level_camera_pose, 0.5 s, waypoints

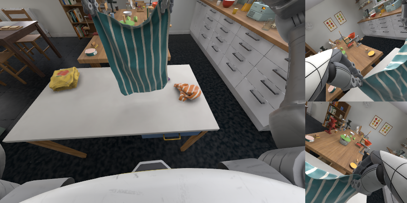R 37 90 468, -10 98 17, -7 -17 98, 0, tips 18 48 132, 25 61 135, 7 59 134, -11 56 131. L -206 89 460, 12 98 15, -19 17 -97, 0, tips 17 -44 136, 26 -56 136, 6 -53 136, -12 -51 131. Base. Camera 1412, 0 80 60, 100 0 0
R509523367490598517493483598000t500500500i500500500m500500500r500500500 L449522365512598515481517403000t500500500i500500500m500500500r500500500 B500500500

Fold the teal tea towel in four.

Rt500509496i498492497m500498499r500502500 L448522365511598516482518403000t503478491i496514494m500507496r500499500 B500499500
